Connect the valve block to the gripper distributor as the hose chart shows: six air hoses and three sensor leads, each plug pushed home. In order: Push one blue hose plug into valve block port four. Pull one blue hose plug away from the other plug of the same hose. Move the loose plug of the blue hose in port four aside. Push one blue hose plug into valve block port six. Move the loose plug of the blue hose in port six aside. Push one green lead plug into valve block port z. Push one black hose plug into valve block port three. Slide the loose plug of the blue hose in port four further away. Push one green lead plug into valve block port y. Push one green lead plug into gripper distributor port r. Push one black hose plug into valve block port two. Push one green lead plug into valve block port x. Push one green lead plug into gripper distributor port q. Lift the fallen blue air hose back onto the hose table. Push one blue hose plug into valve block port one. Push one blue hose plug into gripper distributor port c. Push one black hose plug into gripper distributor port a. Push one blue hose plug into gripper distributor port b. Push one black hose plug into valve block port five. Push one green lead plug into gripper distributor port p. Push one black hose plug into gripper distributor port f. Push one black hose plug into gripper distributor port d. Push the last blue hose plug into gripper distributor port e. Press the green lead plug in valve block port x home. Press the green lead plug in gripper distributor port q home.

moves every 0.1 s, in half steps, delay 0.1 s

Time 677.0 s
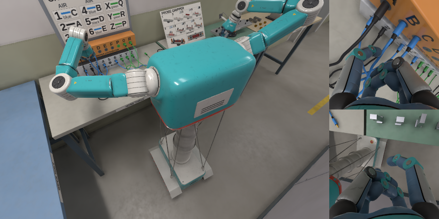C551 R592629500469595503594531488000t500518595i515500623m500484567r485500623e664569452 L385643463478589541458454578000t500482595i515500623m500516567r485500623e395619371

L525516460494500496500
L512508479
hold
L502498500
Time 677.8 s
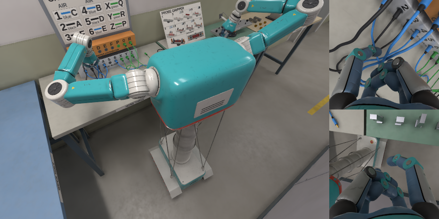C551 R592629500469595504594531489000t500518595i515500623m500484567r485500623e664569452 L390647455479591537457457579000t500482595i515500623m500516567r485500623e395618366

B500500529
R500496498 L500496496 B500501540
L500498496 B500502549
B500503558
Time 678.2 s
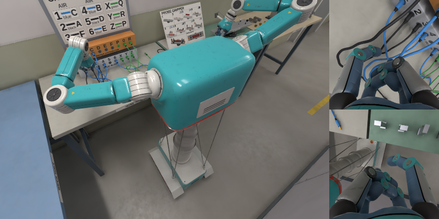C551 R585629504469595501595531495000t500518595i515500623m500484567r485500623e660569461 L386646444477590536451457576000t500482595i515500623m500516567r485500623e398618357

L500498498 B500504566
R498498500 B500506571
B501508575
B501509577
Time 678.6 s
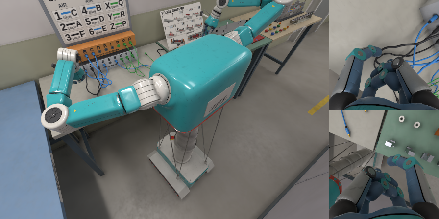C551 R564629511469595496594531513000t500518595i515500623m500484566r485500623e646569483 L381647416471591531438457566000t500482595i515500623m500516567r485500623e408618331

B500511577
L502496498 B500513576
B501515573
B501517570
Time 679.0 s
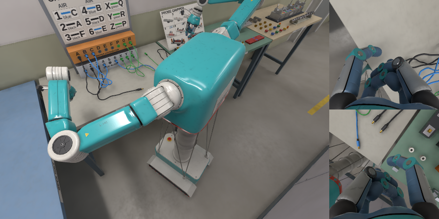C551 R538629515471595489589531534000t500518595i515500623m500484567r485500623e624569507 L380646380464591523424457550000t500482595i515500623m500516567r485500623e427618304

B502519563
L500498502 B503520557
B504522546
R500498500 B504523533
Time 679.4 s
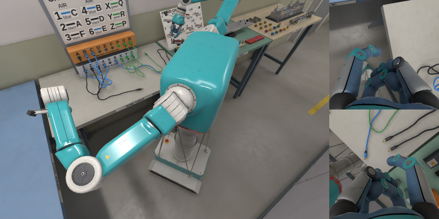C551 R512629513474595483579531552000t500518595i515500623m500484567r485500623e596569525 L387647348460590515416457532000t500482595i515500623m500516567r485500623e451618282

R502498500 B503524520
L502496502 B502525509
hold
L502496500
